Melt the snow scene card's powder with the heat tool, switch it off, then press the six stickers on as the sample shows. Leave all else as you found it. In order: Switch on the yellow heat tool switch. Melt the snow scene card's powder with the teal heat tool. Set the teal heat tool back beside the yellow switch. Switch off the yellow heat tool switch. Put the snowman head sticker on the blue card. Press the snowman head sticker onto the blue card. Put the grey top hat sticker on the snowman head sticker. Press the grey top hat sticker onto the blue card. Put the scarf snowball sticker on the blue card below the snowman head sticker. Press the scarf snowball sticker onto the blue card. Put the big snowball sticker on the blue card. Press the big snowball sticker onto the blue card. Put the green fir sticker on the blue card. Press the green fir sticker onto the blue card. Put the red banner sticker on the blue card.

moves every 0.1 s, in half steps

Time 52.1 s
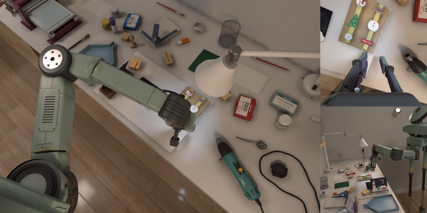C562 R514700339517597519592491462033e422639362

R450512591483544526500
R453508596478546530500e464518503
R460504588478546527500e488510502
R478500553487530516500e503502500
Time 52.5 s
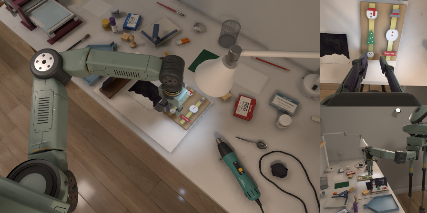C562 R505702358502600500576499435033e414643363

R494500518
R500500503502502503500
R500500500
hold
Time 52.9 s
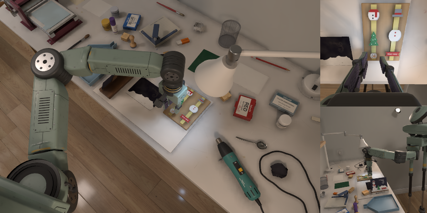C562 R504702359500600500575500434033e414643363

hold
hold
R501516502
R501530502500502500500
R501528502
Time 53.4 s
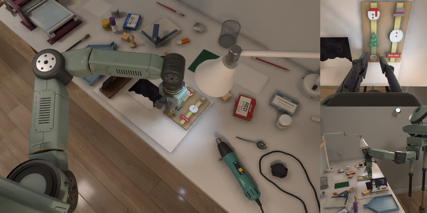C562 R505705359500600500574500433033e414645363

R500518500
R500510500
R500508500
hold
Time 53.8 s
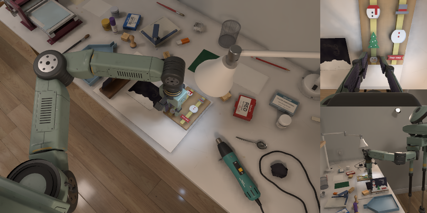C562 R505708359500600500574500433033e414646364

hold
R500500500500500500480
hold
hold
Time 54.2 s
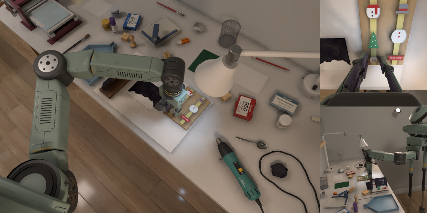C562 R505708359500600500574501433029e414646364

hold
hold
hold
hold
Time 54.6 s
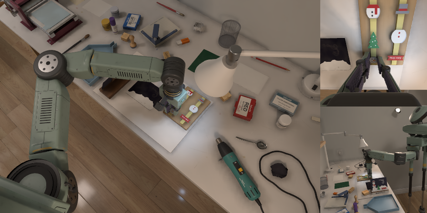C562 R505708359500600500574500433019e414646364

hold
R500500500500500500490
hold
hold
hold
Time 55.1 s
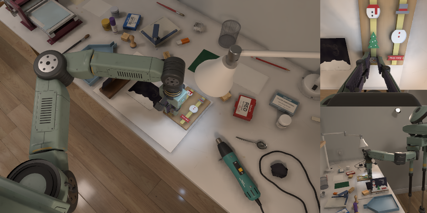C562 R505708359500600500574500433019e414646364

hold
R500494500
R498486501
R490474510
R479468522
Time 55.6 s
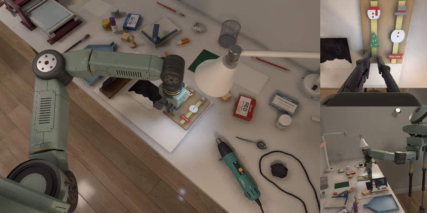C562 R504705360500600501574500433019e414645363

R458480544
R440498563500498497500
R430506573
R430506573502498499500
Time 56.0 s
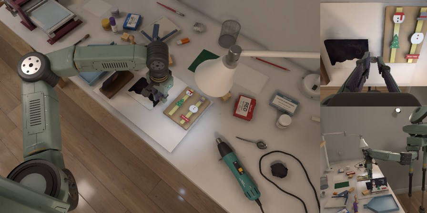C562 R492703372502600500575499434019e401645361

R430508573
R430510573503498500500
R432510572
R435510567503498500500
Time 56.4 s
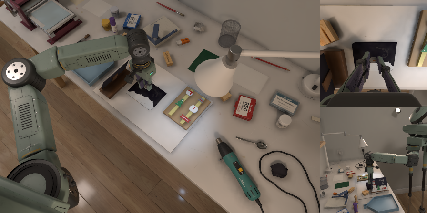C562 R477705388502600501576500434019e390648358

R461506541
R487502516
hold
hold
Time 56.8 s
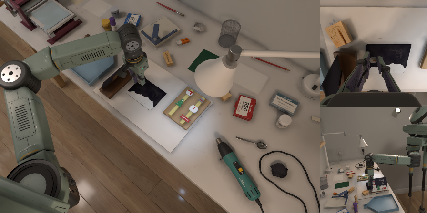C562 R472706393502600502576500435019e387648357

hold
hold
hold
R500516500502502499500
R499532498502504499500
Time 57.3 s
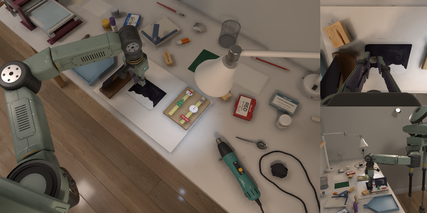C562 R472708393502600503575500434019e387649357

R497532500500504500500
R498518501
R500508500
R502504499500500500510
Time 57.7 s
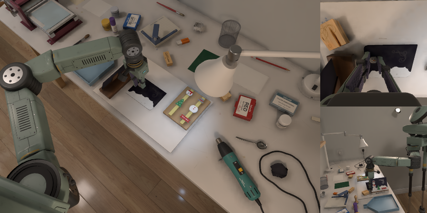C562 R471712393502600503574500433019e387651357

hold
hold
hold
hold
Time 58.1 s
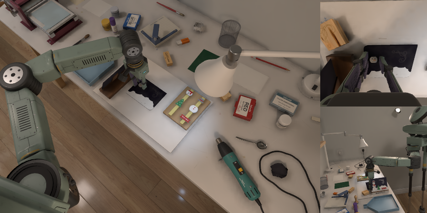C562 R472712393502600503574500433029e387652357

R500490500
R503482500
R524484499502500499500
R543494496503500495500
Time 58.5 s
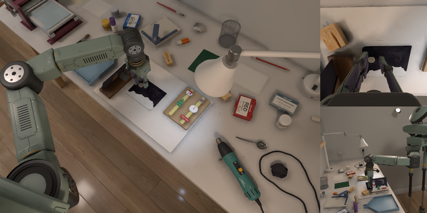C562 R475709393503600504574500433029e388650358

R533502497
R512506498
R500508500
R498508501
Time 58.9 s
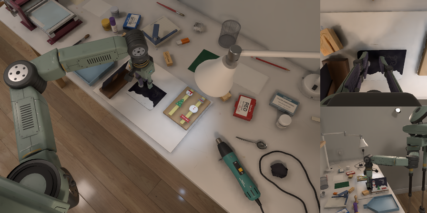C562 R478710393504600504574500433029e391651359

R498510501
R498512501
hold
hold
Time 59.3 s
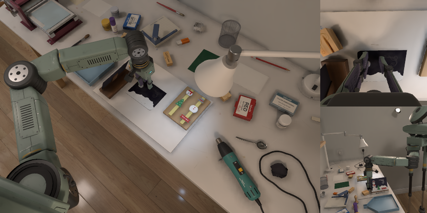C562 R478711393504600505574500433029e390651359

R500494500
R502478499500500500509
R518460494
R539452485498500501500
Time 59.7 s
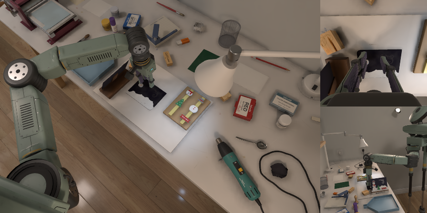C562 R480705392504600504575500433038e392649359

R566468473
R587486465498500501500
R595496463498500501500
R595498463498500501500
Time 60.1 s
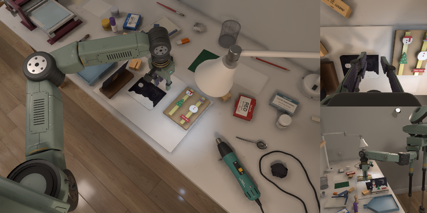C562 R499702385502600503575500433038e407646362

R594498461498500501500
R593500462498500501500
R594500461498498501500
R594498461498498501500
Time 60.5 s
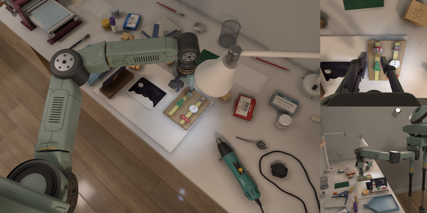C562 R519702376500600501575500434038e427645364

R593498462498500501500
R585498466
R555500477499500498500
R521500491
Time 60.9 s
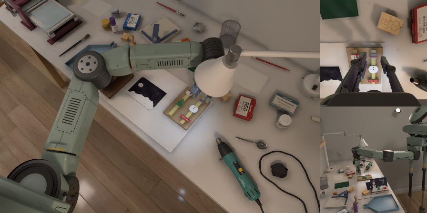C562 R534702370500600500575500434038e444646361

hold
hold
R500500500500500500500
hold
hold
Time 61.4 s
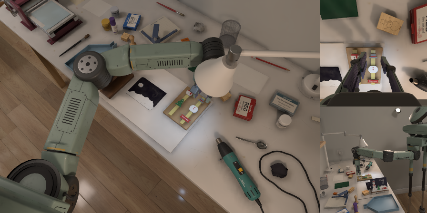C562 R534702370500600500575500434038e444646361

R500516503
R500530503
R500528500
R500516500
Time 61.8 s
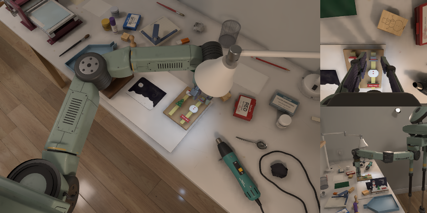C562 R534706370500600500575500434038e444648362

R500510500
R500508500
hold
R500502500
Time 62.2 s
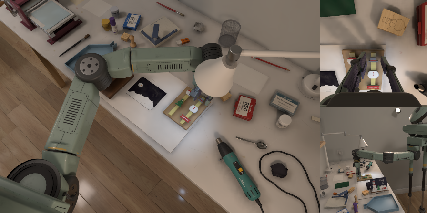C562 R534708370500600500575500434038e444649362

R500502500500500500480
hold
hold
hold
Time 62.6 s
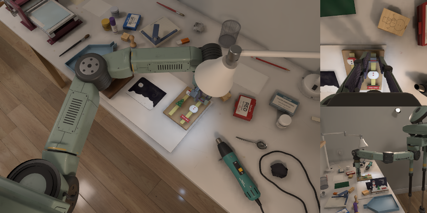C562 R534708370500600500575500434026e444649362

hold
hold
hold
hold
R500500500500500500490
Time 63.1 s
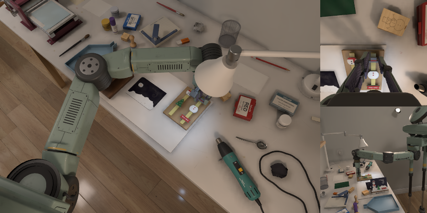C562 R534708370500600500575500434025e444649362

hold
hold
hold
hold
R500494500
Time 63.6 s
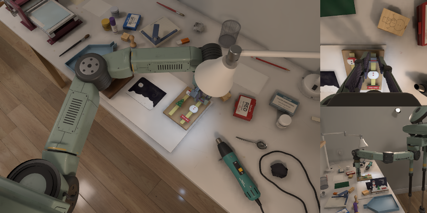C562 R534708370500600500575500434025e444649362

R498486501
R489472506
R476466511
R449478523
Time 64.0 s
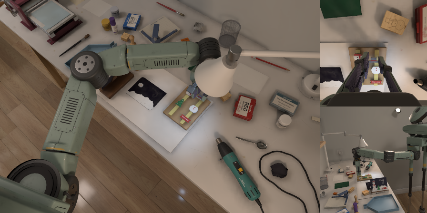C562 R530702372500600500575500434025e442646362

R425496534500500500500
R413504538502500499500
R411504540
R413504538
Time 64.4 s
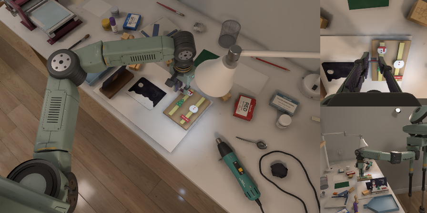C562 R512703380501600502575500434025e424646364

R413504538
R414506540500500500500
R416506539
R416508539500498500500
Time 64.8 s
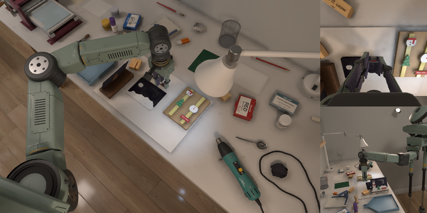C562 R493704389502600502575500434025e407647363

R411508540502498499500
R413506538
R423504535
R453504522
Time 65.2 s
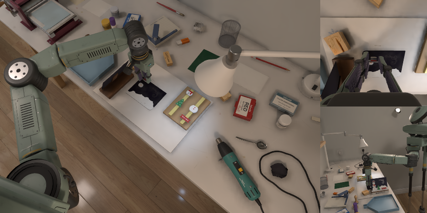C562 R476705396503600502576499435025e392648359

R482502509501500502500
hold
R500500500
hold
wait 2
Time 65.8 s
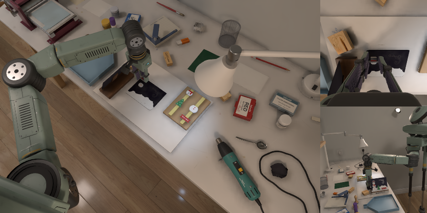C562 R475705397502600503576500434025e391648359

R499518498
R497532500
R497530500
R498518501
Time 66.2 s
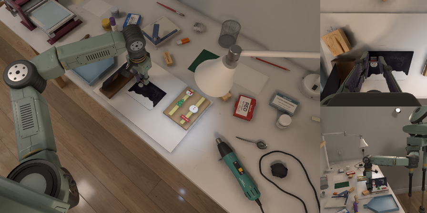C562 R474710397502600503576500434025e390651359

R500508500
R500504500500500500510
R500502500500500500509
hold
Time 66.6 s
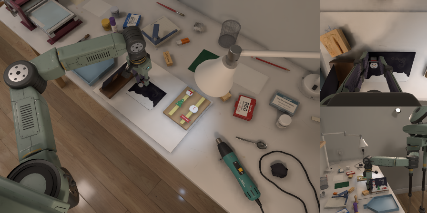C562 R474711397502600503576500434030e390651359

hold
R500498500
R500490500
R504482499
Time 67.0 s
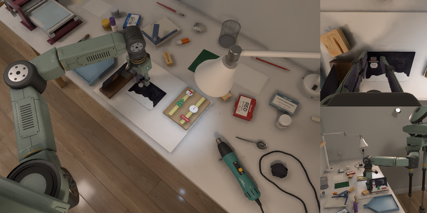C562 R474711397502600503576500434034e390651359

R528484496502500499500
R549494494505500496500
R538502496
R514506499
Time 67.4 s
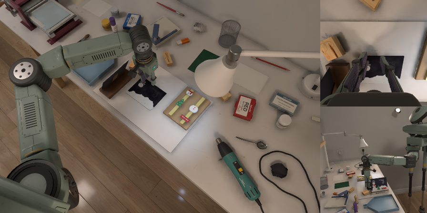C562 R481709396504600505576500434034e395650360

R500506500
R500508500
R500512500
R498514501
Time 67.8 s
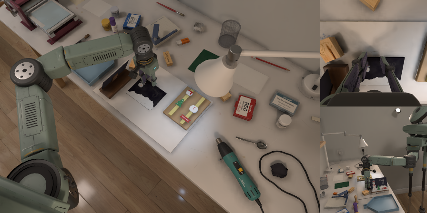C562 R482711396504600505576500435034e395651360

R498510501
hold
hold
R500492500
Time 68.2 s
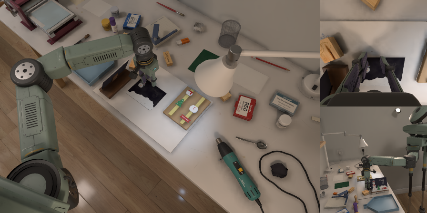C562 R481711396503600505576501435034e395651360

R502478499499500498505
R513460494
R530450486498500501500
R557464475
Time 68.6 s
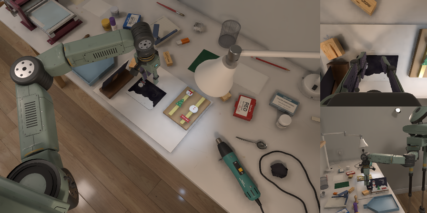C562 R485704395504600504576500434039e398647361

R576488468497500502500
R587498465
R585498466498500501500
R587498462497502502500
